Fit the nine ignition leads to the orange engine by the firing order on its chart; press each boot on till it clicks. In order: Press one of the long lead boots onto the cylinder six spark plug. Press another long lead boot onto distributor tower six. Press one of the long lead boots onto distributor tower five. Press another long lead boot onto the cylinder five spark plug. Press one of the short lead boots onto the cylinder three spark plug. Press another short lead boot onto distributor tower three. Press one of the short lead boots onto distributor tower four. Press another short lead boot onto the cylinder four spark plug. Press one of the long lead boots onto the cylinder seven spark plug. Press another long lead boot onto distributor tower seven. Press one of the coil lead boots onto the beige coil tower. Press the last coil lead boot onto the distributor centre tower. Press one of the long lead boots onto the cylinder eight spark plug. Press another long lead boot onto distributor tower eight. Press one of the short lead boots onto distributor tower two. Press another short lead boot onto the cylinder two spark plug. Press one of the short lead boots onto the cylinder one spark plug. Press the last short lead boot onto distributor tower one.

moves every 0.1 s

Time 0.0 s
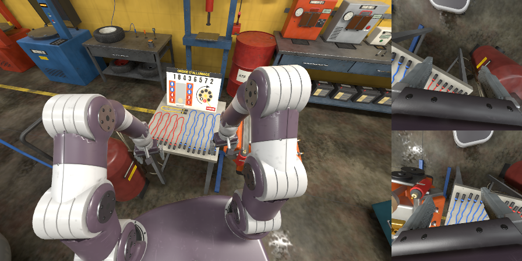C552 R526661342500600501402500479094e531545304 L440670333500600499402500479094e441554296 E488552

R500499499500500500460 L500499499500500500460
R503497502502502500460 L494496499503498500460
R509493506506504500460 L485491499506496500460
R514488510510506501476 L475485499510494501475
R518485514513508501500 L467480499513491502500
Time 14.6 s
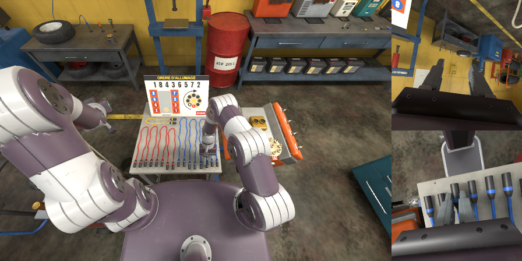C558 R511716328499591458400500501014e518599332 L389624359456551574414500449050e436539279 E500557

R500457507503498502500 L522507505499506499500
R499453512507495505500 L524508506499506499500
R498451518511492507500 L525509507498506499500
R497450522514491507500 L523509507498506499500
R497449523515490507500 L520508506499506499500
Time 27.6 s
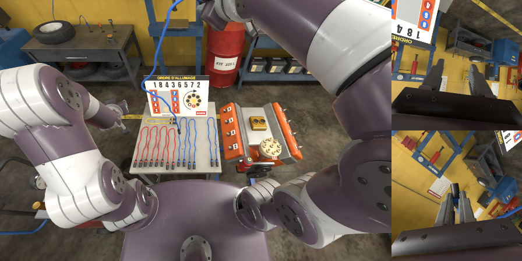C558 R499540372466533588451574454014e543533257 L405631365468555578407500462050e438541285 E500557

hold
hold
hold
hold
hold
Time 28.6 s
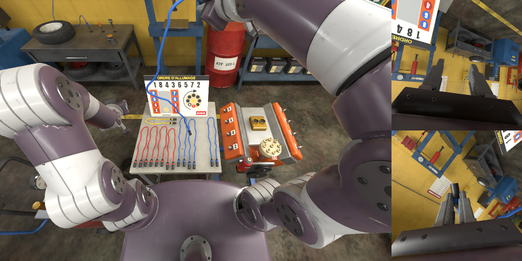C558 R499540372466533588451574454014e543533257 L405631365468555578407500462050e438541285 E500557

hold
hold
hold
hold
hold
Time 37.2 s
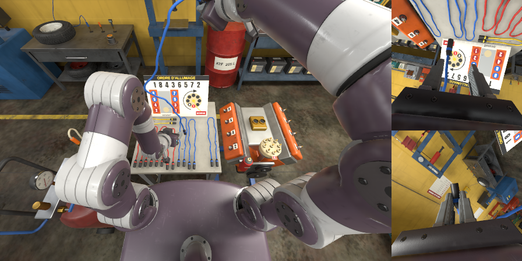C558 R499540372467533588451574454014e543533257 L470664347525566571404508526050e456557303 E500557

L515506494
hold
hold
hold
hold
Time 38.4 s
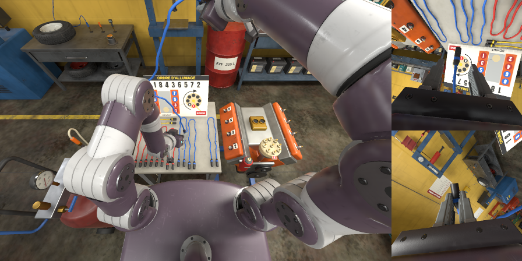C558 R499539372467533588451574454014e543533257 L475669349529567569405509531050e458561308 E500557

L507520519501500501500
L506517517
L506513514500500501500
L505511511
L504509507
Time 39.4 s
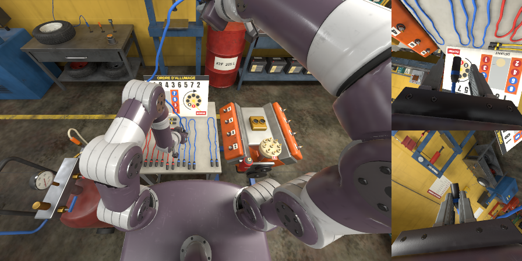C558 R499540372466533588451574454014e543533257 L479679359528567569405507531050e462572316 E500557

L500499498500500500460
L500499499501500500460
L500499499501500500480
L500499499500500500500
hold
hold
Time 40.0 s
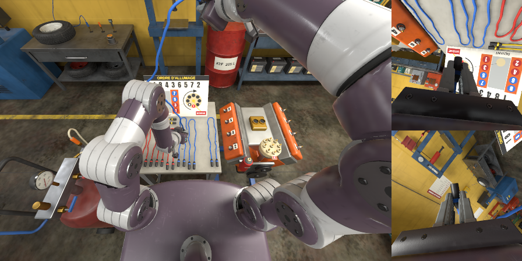C558 R499540372466533588451574454014e543533257 L479679359528567569405507531015e462572315 E500557

hold
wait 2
R504511498496502503500 L497493500499499501500
R509524497493505505500 L494486500497498502500
R514534496490507507500 L492480501495497503500
R517540495488509508500 L491475501493496503500
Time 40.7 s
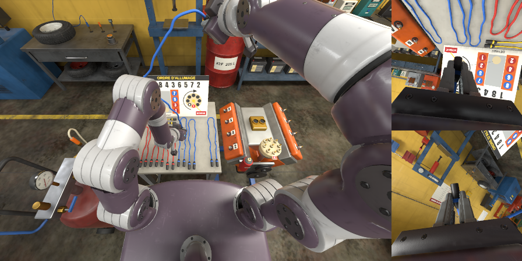C558 R504551371470540587442564450014e543533256 L476673360523571566404506528015e460565312 E500557

R517544494487510509500 L489472501493496504500
R517544495488510509500 L488470501492496504500
R517544495488511509500 L488470502492496504500
R517543495488511508500 L488470502492496504500
R517543496488511508500 L488470502492496504500
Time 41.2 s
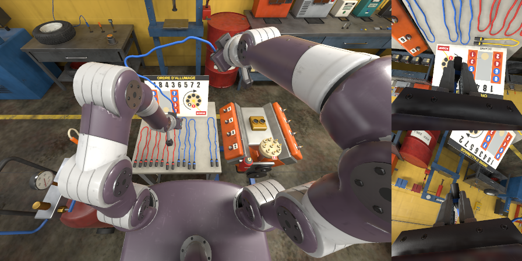C558 R513575369478554581423542451014e543533256 L470658361514581557402502520015e456550300 E500557

R517543496488512508500 L488469502491496503500
R517542495489512508500 L488469502491497503500
R517542495489512508500 L488469502491497503500
R517541495489513508500 L488469502492497502500
R517541495490513507500 L488469502492497502500
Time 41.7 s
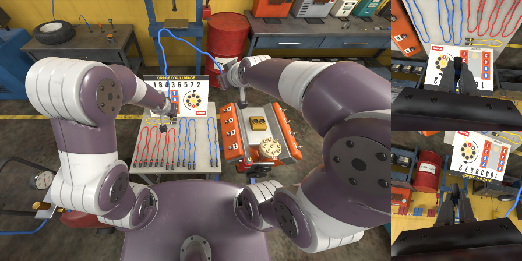C558 R521598368486568572409520464014e542534261 L464642362507589544401501515015e452541289 E500557

R516541495490513507500 L488469502491497502500
R516541495490513508500 L488470501491497501500
R516540495491514507500 L490472501492498501500
R515538495492513506500e498497525 L491476501493498501500e499499498
R513531495493511505500e499496516 L493481501495498501500e499497500
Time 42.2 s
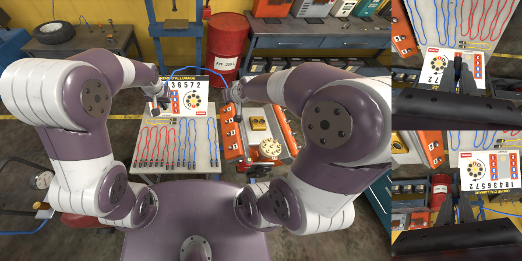C558 R529618366492577563402504483014e540535272 L458629363504595532401501510015e450539285 E500557

R510522497495508504500 L495486500496499501500
R506511498497504502500 L497492499
R502502498
hold
hold
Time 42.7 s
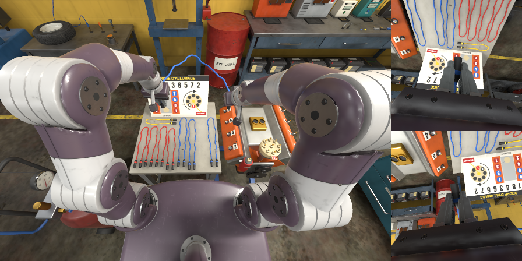C558 R531625365494580560400500490014e540536276 L457626363503596529400500510015e450538285 E500557

hold
hold
R499499499
hold
hold
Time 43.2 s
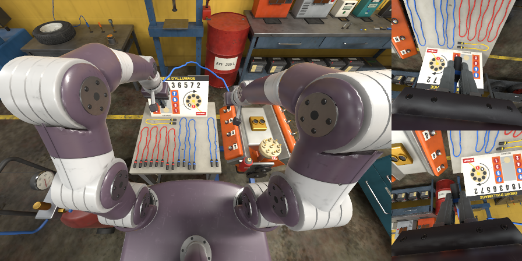C558 R531625365494580560401500490014e540536276 L457626363503596529400500510015e450538285 E500557

hold
hold
hold
hold
B499497500
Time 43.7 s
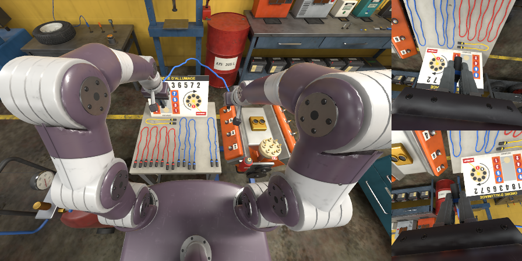C558 R531625365494580560401500490014e540536276 L457626363503596529400500510015e450538285 E500557

B497486500
B495471501
B492457501
B490448501
B489444501
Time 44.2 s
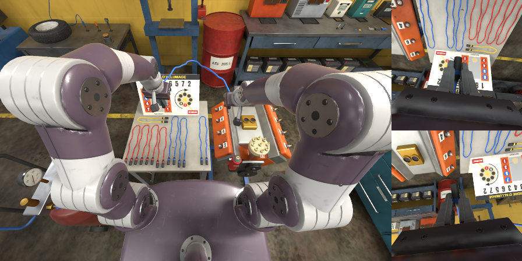C558 R532625365494580560400500490014e538536276 L458626363503596529400500510015e447538286 E500557

B490444502
B491450502
B492460501
B494473500
hold
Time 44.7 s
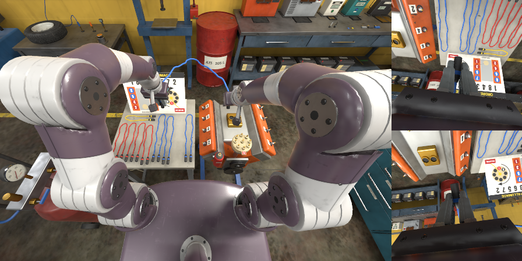C558 R530625365493580560401499490014e537536276 L456626363502596529400500510015e447538286 E500557

hold
hold
hold
hold
hold
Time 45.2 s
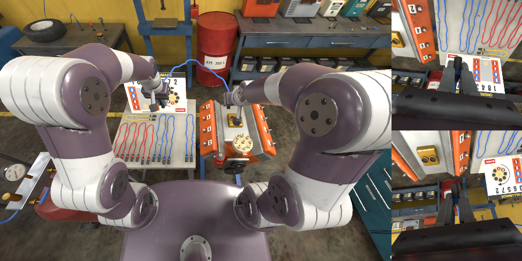C558 R532625365494580560401500490014e541536276 L457626363503596528400500510015e451538285 E500557

L503498498
hold
hold
hold
hold
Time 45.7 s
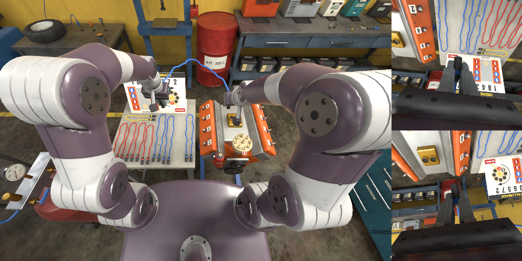C558 R531625365494580560401500490014e540536276 L457626363503596529400500510015e450538285 E500557

hold
R495507504501496498500 L498503501501502501500
R488516511501491496500 L495507504501504502500
R483524518501487493500 L492512508502505502500
R479528522502485492500 L490514511502506503500
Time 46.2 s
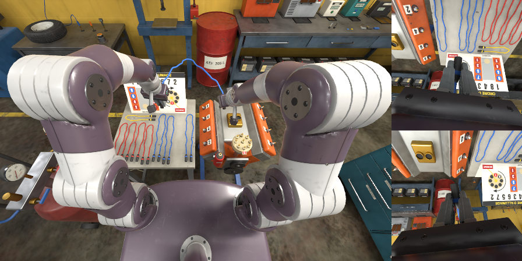C558 R526632371492580559403508476014e538539284 L455630366502595530401497516015e449539288 E500557

R477530523503484492500 L489516512502507504500
R476531523503484492500 L488517512503508504500
R476531522503483492500 L489517512503509504500
R476532522503483491500 L489517512503509504500
R476533523504484491500 L488517512503508504500
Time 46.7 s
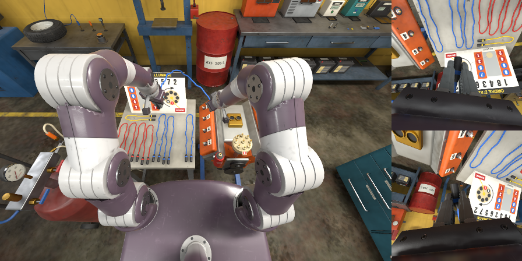C558 R514650384486580559417523450014e532550303 L449640373501594533405490531015e448544296 E500557

R477534522504484491500 L489516511503508504500
R478536521504484492500 L490514510503507504500
R480539519504483492500 L492512508502506504500
R482542516504483492500 L494508505502505503500
R485544515504484492500 L496505503501504502500
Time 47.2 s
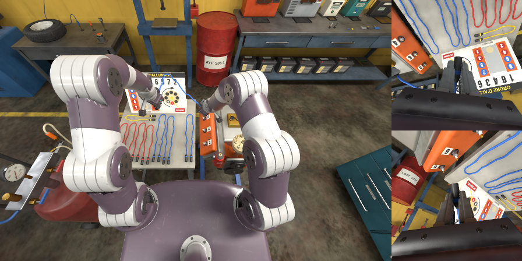C558 R503671395481579559440538430014e526568319 L444647377499593536410483541015e447548302 E500557

R486546515504485493500 L498502501
R487547515504487494500
R489545518503492496500
R492542520
R495534519
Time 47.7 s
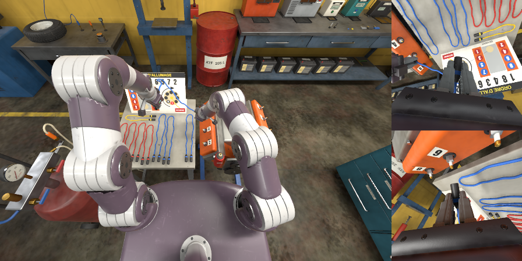C558 R498695405479579558454545423014e521592331 L444647378499593536411483542015e446548303 E500557

R497525515
R499512507
R500503501
hold
hold
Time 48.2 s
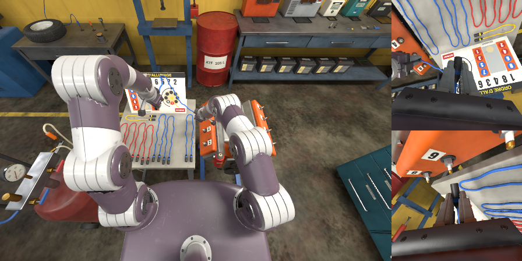C558 R497700408479578559454545424014e521600333 L444647378499593536411483542015e446548303 E500557

hold
hold
R501499499
L501499499
hold
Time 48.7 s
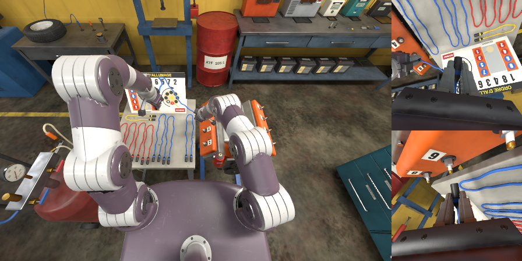C558 R497700408479578559454545423014e521600333 L444647378499593536411483542015e446548303 E500557

hold
hold
R503504502
R505509505500500499500
R506510506
R507509505
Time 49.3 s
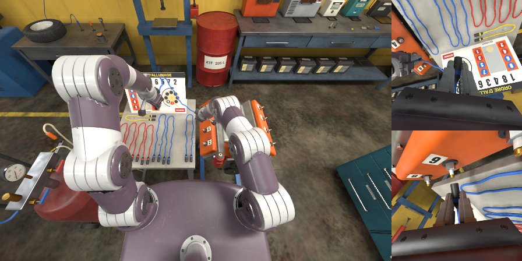C558 R498704410479578559455545423014e522604334 L444647378499593536411483542015e446548303 E500557

R508507501500500500500
R507505499
hold
R502500499
hold
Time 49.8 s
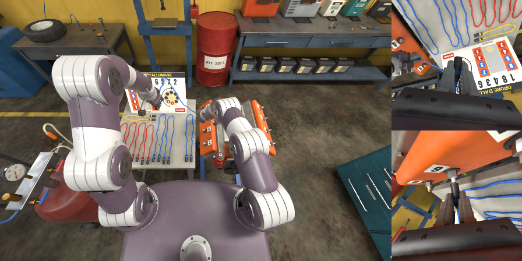C558 R501706411479578558455545423014e523606336 L444647378499593536411483542015e447548303 E500557

hold
R505503499
R508506499
R510508499
R510508499
R509508499 L502499500
